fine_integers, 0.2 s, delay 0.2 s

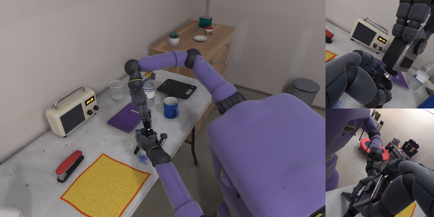R 463 -381 200, -13 14 -98, 18 98 11, 55, tips 19 4 106, 26 75 107, 7 75 107. L 455 -365 101, -44 -84 -30, -89 46 1, 35, tips 17 -17 105, 26 -68 106, 7 -68 106. Camera 591 375 812, -21 -77 -61, -97 26 0
46293,-38118,19952,-2555,-29849,-1884,5499,1880,400,10580,2632,7459,10662,718,7459,10662,45472,-36535,10099,10118,-16601,7306,3517,1746,-1689,10515,2632,-6763,10621,718,-6769,10622

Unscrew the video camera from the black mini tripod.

46681,-38405,21421,-5156,-29302,-1562,8260,1739,-1259,10384,2632,9448,10627,718,9248,10677,45444,-36535,9857,10107,-16649,7296,2067,1278,-4775,9417,2632,-4433,9819,818,-5555,10416
